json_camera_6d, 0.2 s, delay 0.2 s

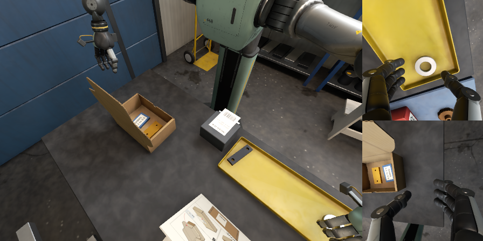R -318 -240 737, 0 79 61, -73 -42 54, 47, tips 0 -33 144, 23 31 146, 0 32 147, -23 31 146. L 460 301 469, 5 57 82, 94 -30 14, 77, tips 0 49 145, 23 -46 146, 0 -46 147, -23 -46 146. Base. Camera 632, -5 -57 -82
{"right": {"position": [-0.318, -0.240, 0.737], "rotation": [-0.688, 0.442, -0.575, -0.725, -0.425, 0.542], "gripper": 0.047, "thumb": [0.000, -0.033, 0.144], "index": [0.023, 0.031, 0.146], "middle": [0.000, 0.032, 0.147], "ring": [-0.023, 0.031, 0.146]}, "left": {"position": [0.460, 0.301, 0.469], "rotation": [-0.326, -0.769, 0.550, 0.944, -0.296, 0.145], "gripper": 0.077, "thumb": [0.000, 0.049, 0.145], "index": [0.023, -0.046, 0.146], "middle": [0.000, -0.046, 0.147], "ring": [-0.023, -0.046, 0.146]}, "base": [0.000, 0.000, 0.000]}

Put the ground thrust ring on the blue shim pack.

{"right": {"position": [-0.318, -0.239, 0.737], "rotation": [-0.688, 0.443, -0.575, -0.725, -0.424, 0.542], "gripper": 0.047, "thumb": [0.000, -0.033, 0.144], "index": [0.023, 0.032, 0.146], "middle": [0.000, 0.032, 0.146], "ring": [-0.023, 0.031, 0.146]}, "left": {"position": [0.463, 0.322, 0.494], "rotation": [-0.325, -0.769, 0.550, 0.944, -0.296, 0.144], "gripper": 0.077, "thumb": [0.000, 0.049, 0.145], "index": [0.023, -0.046, 0.146], "middle": [0.000, -0.046, 0.147], "ring": [-0.023, -0.046, 0.146]}, "base": [0.000, 0.000, 0.000]}
